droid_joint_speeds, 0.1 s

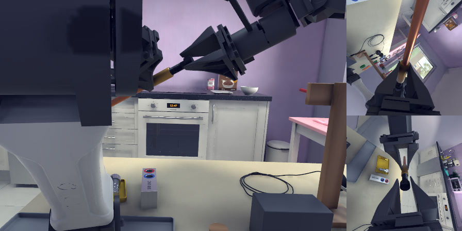R joints 56 9 85 25 77 110, 285 173 311, 29 83 -47, 57 25 78, 29. L joints -15 -40 122 50 37 -89, 320 256 259, 64 -66 -40, 65 18 74, 21. Camera -198 197 288, 98 0 -19, 1 -100 3

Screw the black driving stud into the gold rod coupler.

[-0.02, -0.02, 0.11, -0.03, -0.14, -0.10, 0.39, 0.00, 0.00, 0.00, 0.00, 0.00, -0.04, 0.85]
